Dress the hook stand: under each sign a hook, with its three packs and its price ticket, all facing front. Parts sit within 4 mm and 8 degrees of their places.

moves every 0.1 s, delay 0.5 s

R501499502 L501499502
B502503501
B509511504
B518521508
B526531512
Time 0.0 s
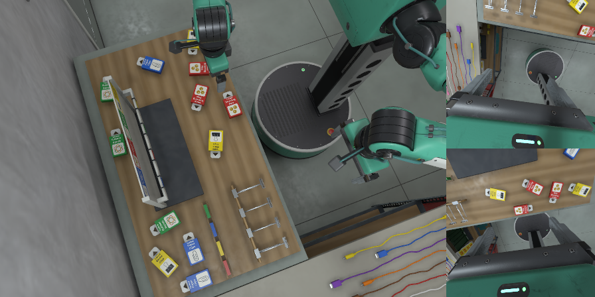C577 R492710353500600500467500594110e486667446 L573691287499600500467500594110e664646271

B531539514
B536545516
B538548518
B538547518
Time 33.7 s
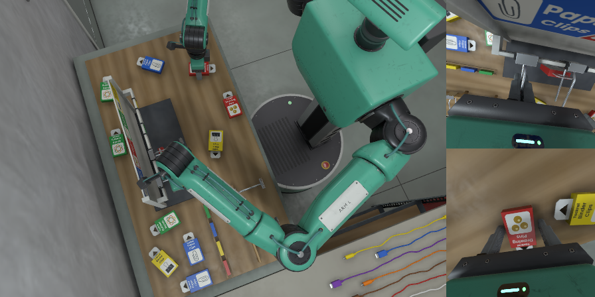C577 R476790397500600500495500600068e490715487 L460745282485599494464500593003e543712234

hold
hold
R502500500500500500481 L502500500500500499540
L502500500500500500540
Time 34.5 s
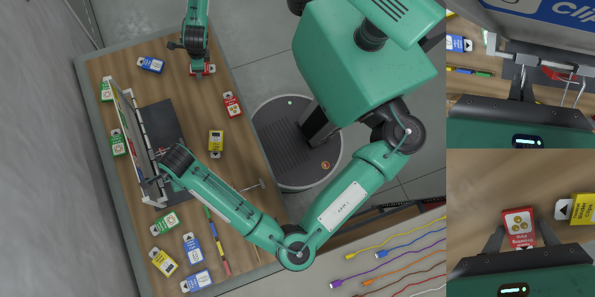C577 R476790397500600500495500600066e490715487 L460750282485599494464500593003e544715234

R501499499 L502498500
R501495499 L502495500
R501490498 L503489499
R500483496501495502500 L504481499
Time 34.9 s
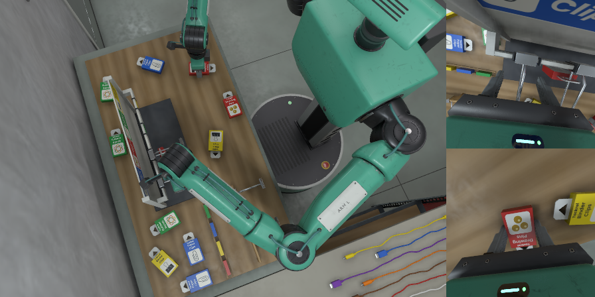C577 R476790397500600500495500600051e490715487 L461751282485599494465500594068e544715234

R498478493502488504500 L506473496
R495477488503479508500 L507466488501500498500
R492478482505471511500 L508462478501500497500e504476494
R489481476507463514500 L508466466502500496500
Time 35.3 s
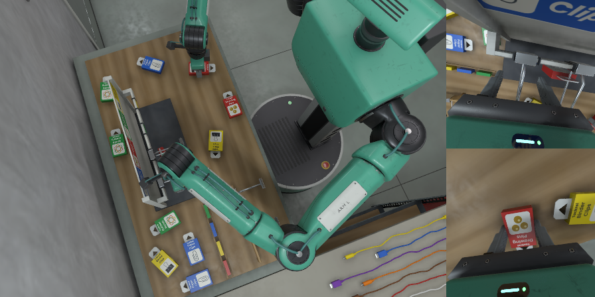C577 R476789397501600500495500600051e490715487 L461750283485599494465500593068e544715234

R489485472509459515500e476498470 L509476457502500496500e515473487
R490486470510458516500e477497468 L509493452502500495500
R490484469511459516500e478495467 L510509450502500495500
R491485468513461516500 L510526450502500494500
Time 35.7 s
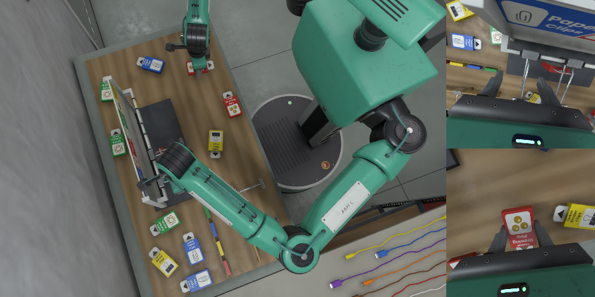C577 R474781393491600502472495596051e487714485 L463737279487599495465500594068e544710233

R492486467514462517500 L509535448502499494500
R494487466515463517500 L509539449502500495500
R496487466516465517500e482489463 L510540450502500495500
R497488465517466518500 L510539450501500495500
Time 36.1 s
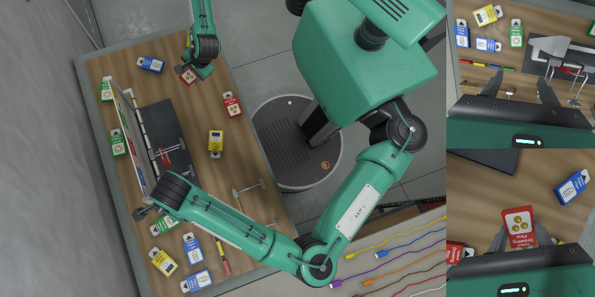C577 R468774381467594503426472561051e478713473 L466730261494600498465500594068e551700226

R498489464518467519500 L510539449501500495500e503513499
R500490464518470520500 L509539450502500495500e499511502
R502491464519472521500 L509538450502500495500e494509505
R503492465519475521500 L508534457501500495500
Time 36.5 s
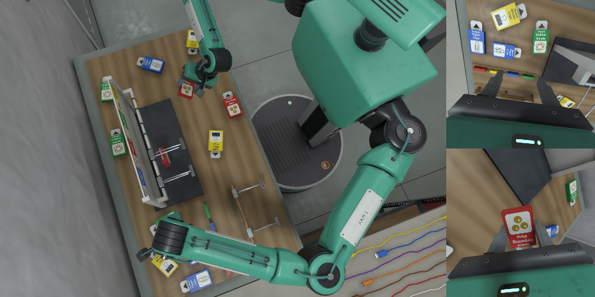C577 R465769366445583497417445504051e469711458 L469746238502600501465500594068e558707221

R505493466519477521500 L507528464500500497500
R507494466520478522500 L506520474500500498500
R508495467520480523500e501483444 L504511485500500498500
R509496468520484524500e505484439 L501504494
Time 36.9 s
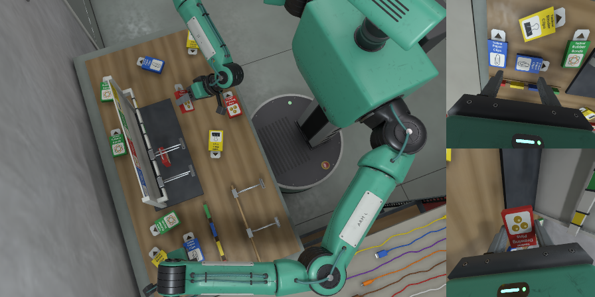C577 R464764350426566486447430452051e462705440 L473764215511599505465499594068e560713220

R510496469520487524500e509487438
R512497470520490524500e513492439
R512497471519491524500e517492441 L501498501
R510497473517494522500e519494447
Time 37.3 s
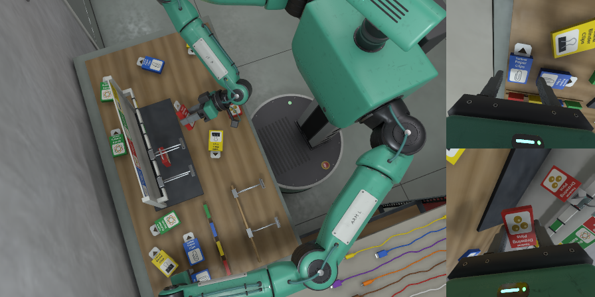C577 R466762335414545475492440421051e459699418 L475775201516599506465500593068e557717222

R506497477515497519500 L501498502
R501498482511498514500
R495498488507498509500
R493499494
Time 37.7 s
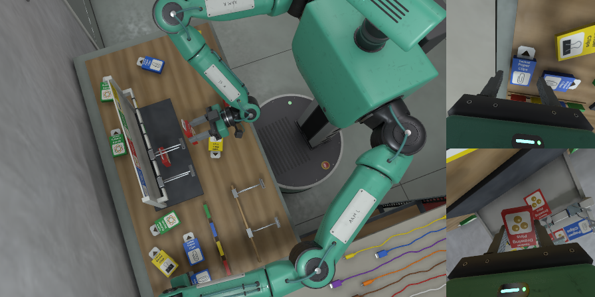C577 R470761321408521468525470408051e463693391 L475776200516598506465500593068e556717224

R493500497501500501500
hold
hold
hold
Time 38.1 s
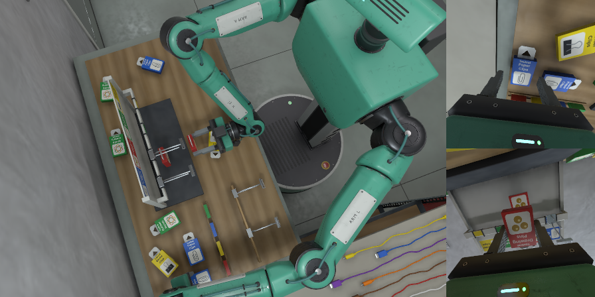C577 R472760310406503465535497406051e471691371 L475776199516598506464500593068e556717223

hold
hold
R500499503 L500498503
hold
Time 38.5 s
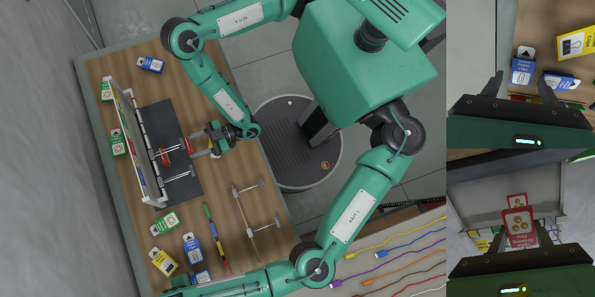C577 R469760309406502465535500406051e472691370 L475776200516598506465500593068e556717224

L500498503
R500499502
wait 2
R498501500 L502502502
R495502499 L504506503500499501500
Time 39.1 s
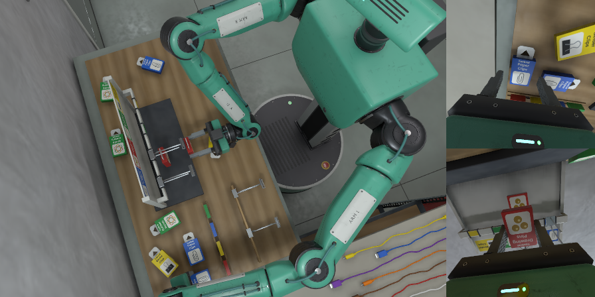C577 R469760309406502465535500406051e472691370 L475776200516598506464500593068e556717224

R493502499499500501500 L505513504
R493500498 L506519505
R493500498 L505520504
R492499499 L504518503
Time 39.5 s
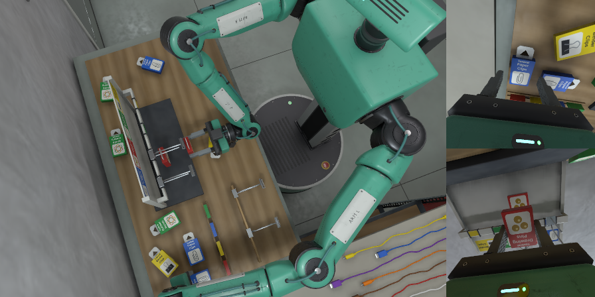C577 R469760309406502465535500406051e472690370 L475776200516598506465500593068e556717224

R491499499 L503513503
R491499498 L503506502
R488500496e497503505 L502501502
R485501495e494510510
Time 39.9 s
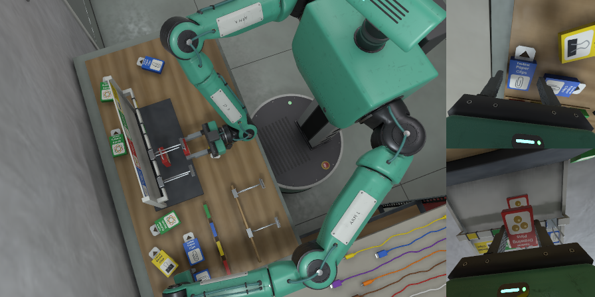C577 R466761308406501465535499406051e471691370 L477783201516599506464500593068e558720223

R483502495e490515517
R483502496e491517517
R488501497e494513512
R493500498e496509508 L501499501
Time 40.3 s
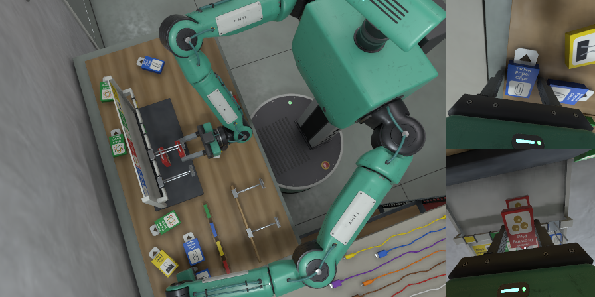C577 R461761307406501465535499406051e471691372 L478788201515599506464500593068e559724223

Re497507506
hold
R500500502
hold
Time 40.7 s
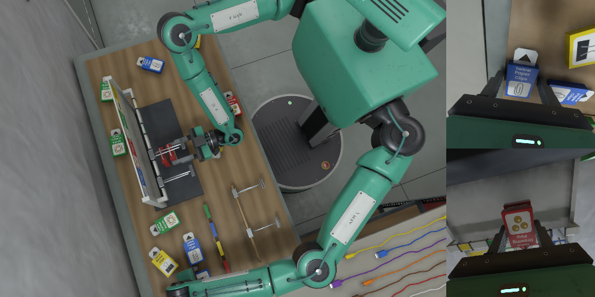C577 R454763304406501465535499406051e467696378 L477788202515599506464500593068e559724223

R501499501500500501517 L501499501500500500480
R501499501
R500499501500500500500
L501499502
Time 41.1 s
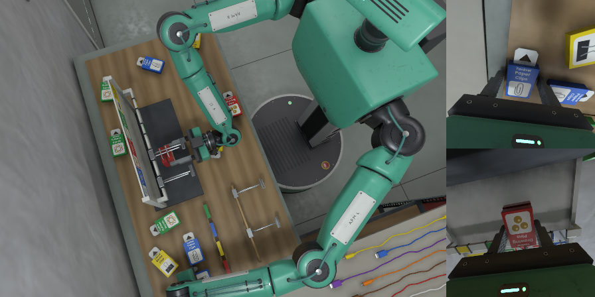C577 R453763303406501465535499406051e466698380 L477788202515599506464500593068e559724223

R501499502
R505499503 L501496502500499500496
R510499505e498508504 L501491502
R518500509499500498500e496515510 L501482505499500503500
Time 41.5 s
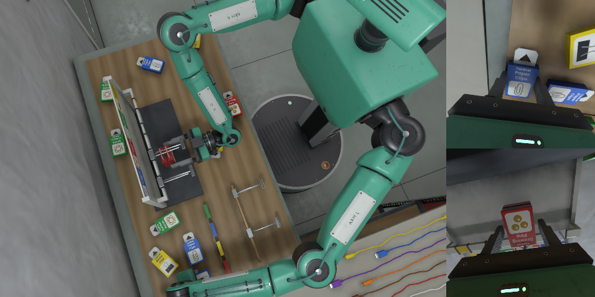C577 R453763303406500465535500406068e466698380 L477788201515599506464500593051e559724223

R525501514498500495500e495515511 L501475512497501506500
R529503519495500489500 L501469521495500511500
R530505523491501482500 L500464531494500516500e532490481
R528508527488504475500 L501468541493500521500e538493481
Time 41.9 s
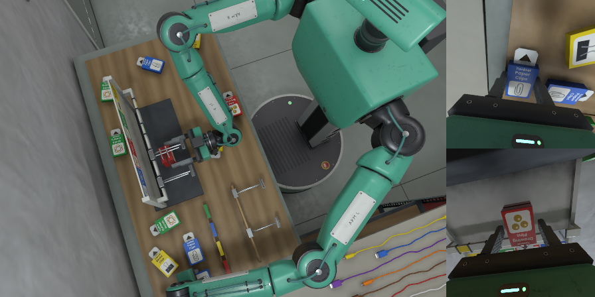C577 R454763304406501465535500406068e466698380 L478787202515599507463499593051e559724223

R525510529486506470500 L501472551491500525500e538499484
R523511529486508468500e493514538 L501481557490500526500e533504489
R524511529487511468500e494514538 L501487560490501527500
R525510529488513468500e498519537 L502492561490501527500
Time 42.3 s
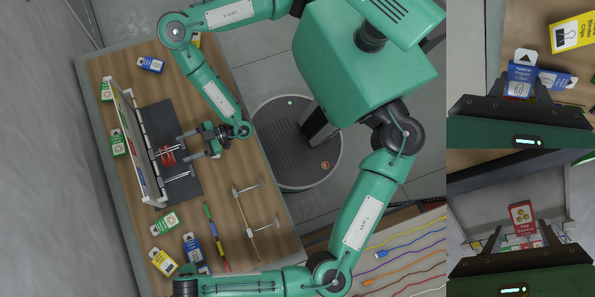C577 R465764310407511464535490407068e464704385 L478777208503600501463500593051e567721217

R525510530489515468500 L503494561490501527500
R525509531491518468500 L503493563490501528500
R526509531493519470500 L504492563490501527500
R527509531495521470500 L504492563489500528500
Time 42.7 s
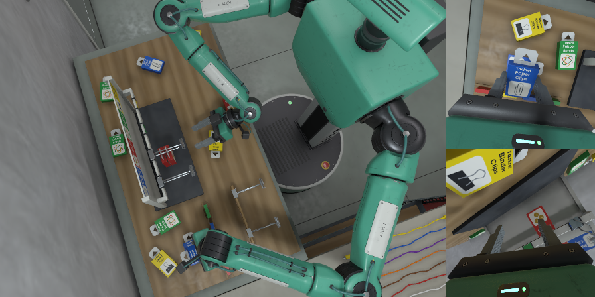C577 R476768322416545468513460409068e461711400 L478766230466593486463500593051e584719210

R527508530496522471500 L504491562489500528500e474538522
R527508530498524472500 L503491557490500526500e471536525
R527507531501525473500 L500491548491500522500e473532526
R526506528503523475500 L495493534494500517500e478524522
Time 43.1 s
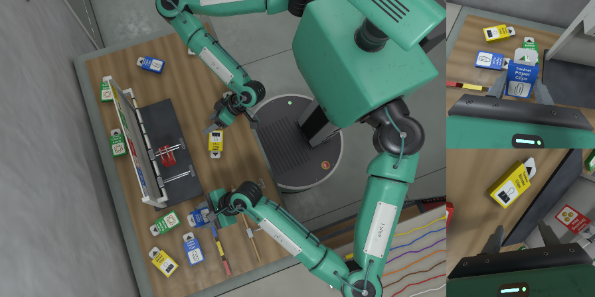C577 R487772335439576477468451419068e461720417 L479763256432569474464500593051e588726210

R523504524504520479500 L492495520496500511500
R518503518504516485500 L492498509497500506500
R511501511503510491500 L493499501
R506501505502505495500 L496499498
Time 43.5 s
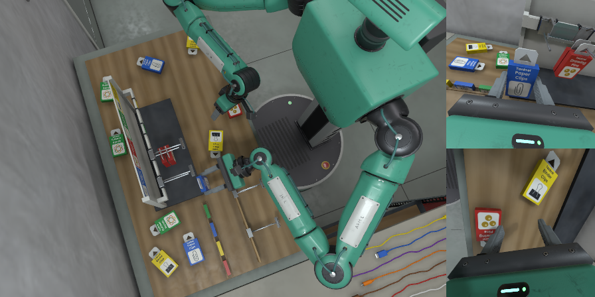C577 R499776348471595489426471440068e464729430 L481760282412534467465499594051e578742219

hold
R501499500
hold
hold
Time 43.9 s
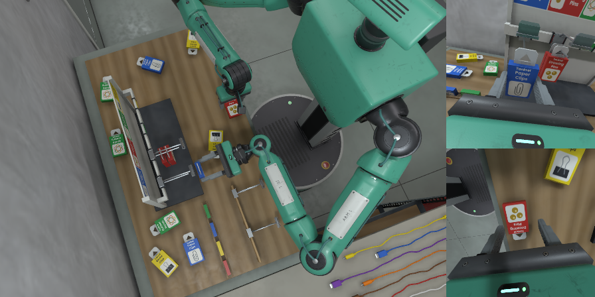C577 R507778357497600498407497463068e467734440 L478759289408519465464500593051e571749226

hold
hold
R501499499 L501500499
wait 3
R502504500 L498498498
R502509499 L494497496
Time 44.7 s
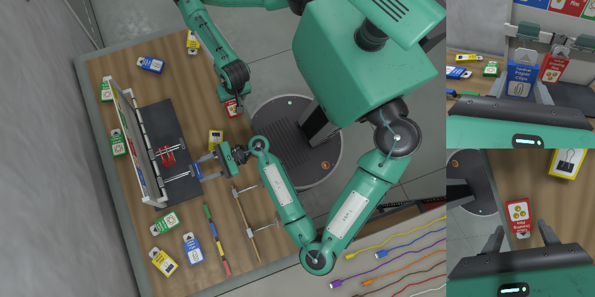C577 R508778358500600500406500465068e468735441 L477759289408519465464500593051e570749226

R502515499 L492498496
R501520500 L492499497501500500500
R501521500 L493499498
R501517500 L493499498e497496500
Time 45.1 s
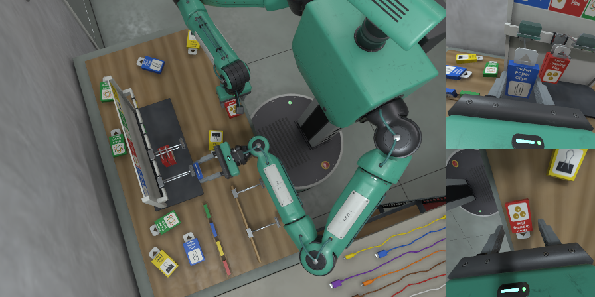C577 R508778358500600500406500465068e468735441 L477759289408519465464500593051e571749226

R502511500 L493500497e496495500
R501506500 L491500496
L487500495
L484500494
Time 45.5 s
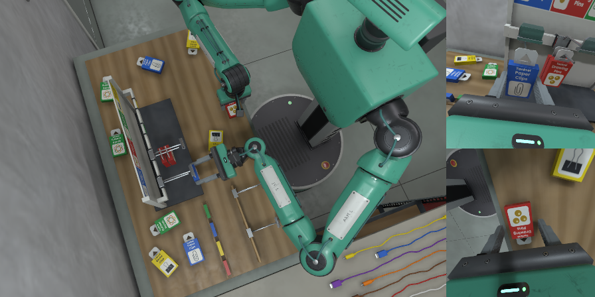C577 R508784357500600500406500465068e469738441 L473759287408519465464499593051e570749226

L483501494
L483501494e493496502
L484501494e493496502
L484501493e494497502
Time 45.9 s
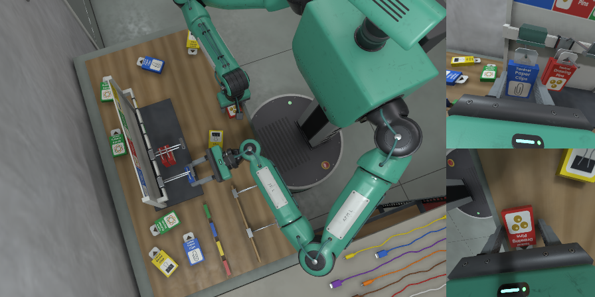C577 R508790357500600500406500465068e470740442 L469759285408519465464499593051e569747226

L489501495e496498502
L495501498
L499500500
hold
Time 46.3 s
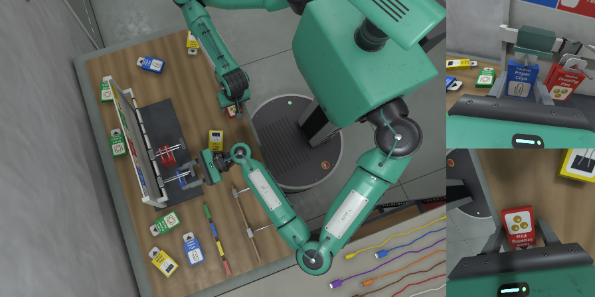C577 R508790357500600500406500465068e470740442 L461760283408519465464499593051e566746227

R501500500
hold
R501500500501500500480 L501499500500500500511
hold
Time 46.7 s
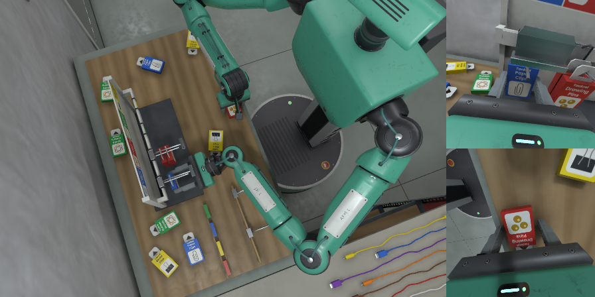C577 R508790357500600500406500465068e470740442 L456760280408519465464499593051e565745228

hold
hold
R501499500
R501495500499501500496 L505499502
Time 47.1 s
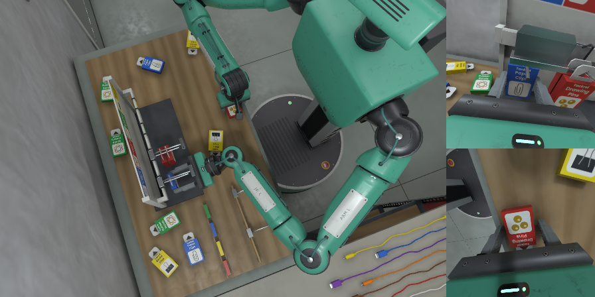C577 R508790357500600500406500465068e470740442 L456760280408519465464499593051e565745228

R500490500499500501500 L511499504
R499484498499497503500 L520499507
R496480493498493506500 L529499508500500499500e510503495
R491480487497488511500e490485484 L537501504502500496500e515499490
R486482482497484516500 L544502497504500491500e522494485
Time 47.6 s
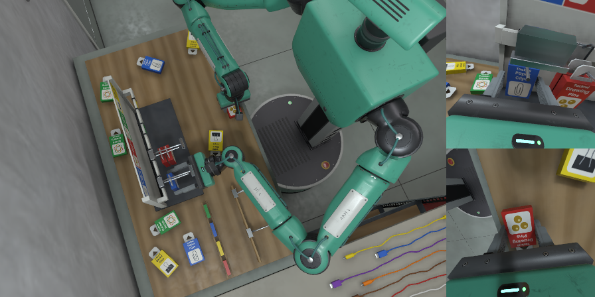C577 R508790357500600501406500465051e470740441 L456760280408519465464499593062e565745228

R483485477497480522500 L550504486506500484500e531486478
R481489475498477525500 L552506477507500479500e537478474
R480489473500476527500 L556507470509500474500e545470471
R480488474502477527500 L557507467510500472500e550465472
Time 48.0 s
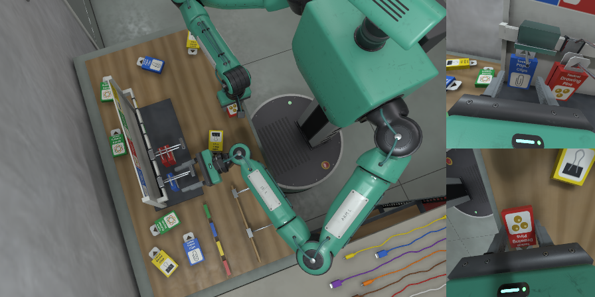C577 R507784356496600498408495461051e468738440 L464760283408520466465499594062e568747226

R480488474504478528500 L558506465511500471500e553462476
R479488474505480530500 L559506465511500470500e554461481
R480487474507482530500 L558507465511500470500
R481486475509483530500 L553509465511500472500
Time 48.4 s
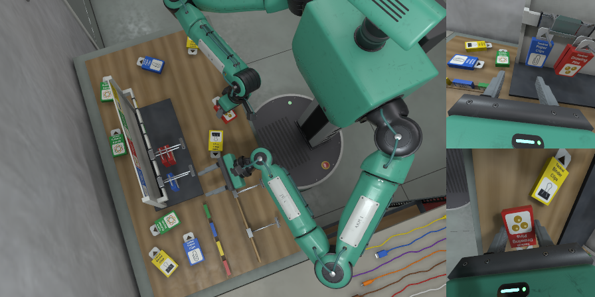C577 R499778346468594489429468437051e464731429 L484763278415542468465499594062e581741217

R482486475510485531500 L545511467510500474500
R482486475511487531500 L536511470509500478500
R482486476513490531500e507473456 L524509478506500484500
R482485477514492531500e510472456 L513507486503500490500
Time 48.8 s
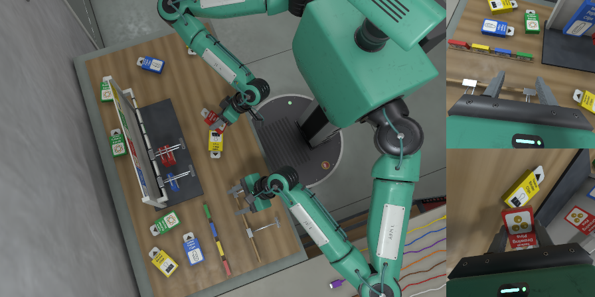C577 R490773334437574477472451417051e461722414 L509766263441578478465500594062e604725207

R482486478513494529500e511476461 L506503494
R482488480511497525500e512481466
R483491484508499518500e509487477
R484494488505499511500
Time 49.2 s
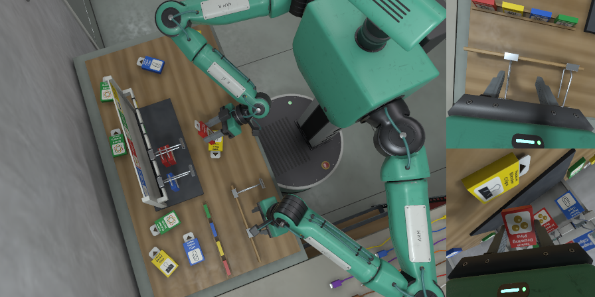C577 R482768323415543469514462409051e462712397 L529771248474596491466500594062e622716205

R487496494502499506500
R492498498
R497499500
hold
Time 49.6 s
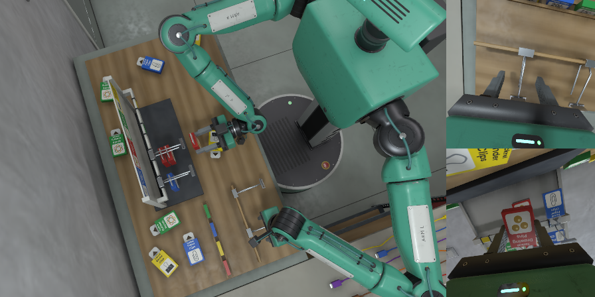C577 R473762312407510466534491406051e467701379 L532773244483598494466500594062e624716205

hold
hold
hold
hold
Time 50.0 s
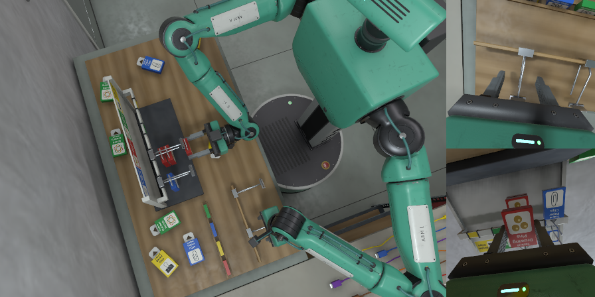C577 R468761308406501465535500406051e468699376 L532773245483598494466500594062e624716205

R500499503 L500499502500500499500
hold
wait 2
R497499500 L500503501500500501472
R494500498501500501500 L499509501
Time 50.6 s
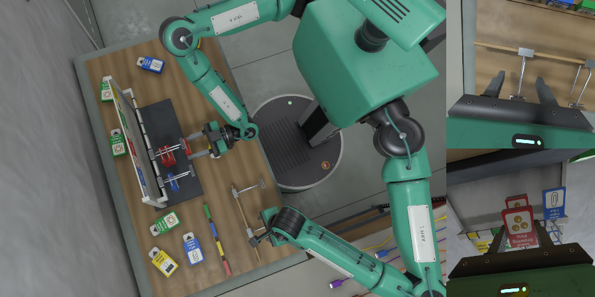C577 R467761308406501465535499406051e468699376 L532773244483598494466500594062e624716205

R492500498 L498516501
R492500498 L497520501
R491499499 L497520501
R491499498 L497516501
R489501497 L499511500
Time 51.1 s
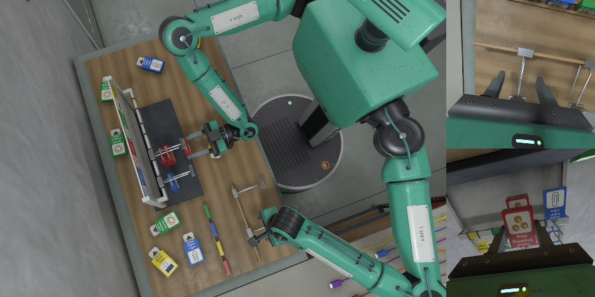C577 R467761308406501465535499406051e468699377 L532774245483598494466500594052e623716205

R488502496e496506508 L500505501
R491502498e496511509 L500501501
R494501500e497509507
Re498504504 L500499501
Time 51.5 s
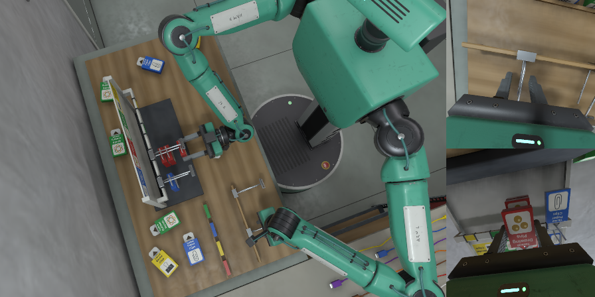C577 R463761307406501465535501406051e467698378 L531782244483598494466500594034e622719205

hold
hold
R500500501
R500499501500500500517 L500499502500500500466
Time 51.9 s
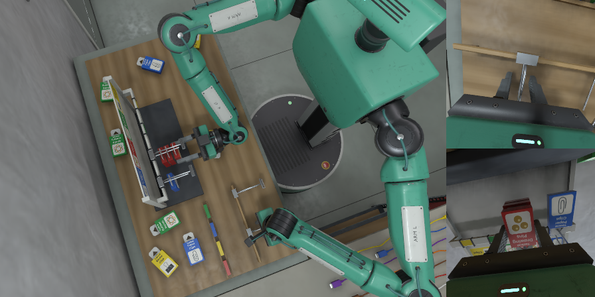C577 R458762305406501465535501406051e466700380 L530786244483598494466500594034e621720205

hold
L501499501
hold
R501499502 L501498501
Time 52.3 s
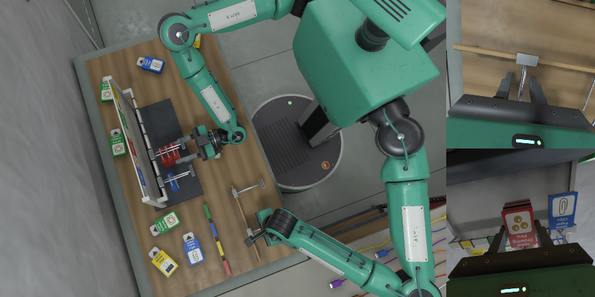C577 R457762305406501465535501406051e466701381 L530786244483598494466500594034e621720205

R506499503499500499500 L501495501
R512499506 L501491501
R520501512497500495500 L500484502
R525502518494500489500 L499478504
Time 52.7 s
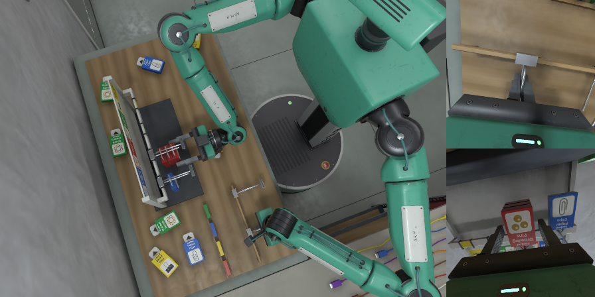C577 R457762305406501465535501406068e466701381 L530786244483598494466500594003e621720205

R517505527490502483500 L494472510
R504507536487504477500 L487469518
R485509544486505473500e486502570 L479467529500500500500e461497499
R469510549485507472500e490497584 L474467538
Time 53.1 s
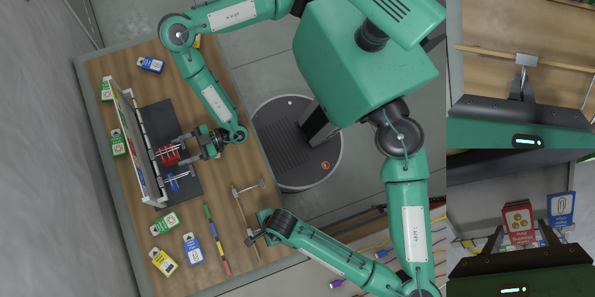C577 R460762306406502465535500406068e466701381 L530784244483598494466500594003e621719205

R462510552485509472500e497494591 L471466544
R460510552486511472500 L469466546
R460509552487513472500 L468467546
R460509553488515472500 L468467547
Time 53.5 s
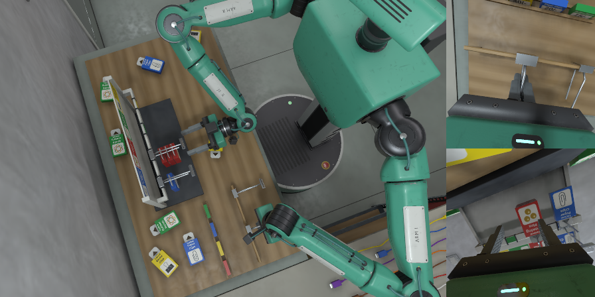C577 R467765317408520466530478407068e462706394 L527773248483598494466500594003e617718205

R461509553489517472500e521491563 L469467548500500499500e436485523
R461508552491518473500 L469467547
R460507551492520474500 L468467546e444476530
R461509549494521474500 L468468546
